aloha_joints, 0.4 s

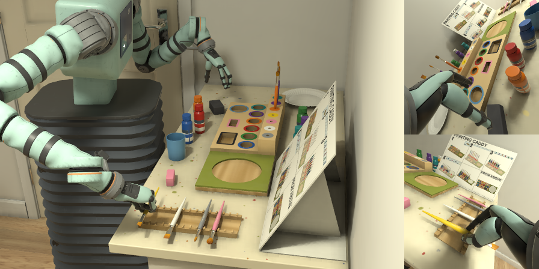R joints -52 55 24 109 121 -40 -18, 203 -488 49, 9 43 -90, 99 -16 2, 2, tips 13 28 105, 14 48 106, 5 37 58. L joints 6 29 -7 138 76 -111 33, 351 185 120, 0 0 -100, -77 63 0, 80, tips 12 7 104, 18 -85 105, 3 -85 105. Torso joints 268. Base. Camera 425 -1572 780, -7 90 -44, 100 6 -3
[0.112, 0.505, -0.127, 2.407, 1.327, -1.936, 0.571, 0.99, 0.012, 0.007, 0.104, 0.018, -0.085, 0.105, 0.003, -0.085, 0.105, -0.911, 0.958, 0.423, 1.897, 2.113, -0.692, -0.307, 0.02, 0.013, 0.028, 0.105, 0.014, 0.048, 0.106, 0.005, 0.037, 0.058, 0.268, 0.000, 0.000, 0.000]

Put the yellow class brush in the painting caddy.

[0.112, 0.505, -0.128, 2.407, 1.327, -1.936, 0.571, 0.98, 0.012, 0.007, 0.104, 0.017, -0.085, 0.106, 0.003, -0.085, 0.105, -0.948, 0.833, 0.713, 2.021, 2.247, -0.972, -0.409, 0.00, 0.013, 0.034, 0.103, 0.014, 0.042, 0.104, 0.005, 0.037, 0.056, 0.268, 0.000, 0.000, 0.000]
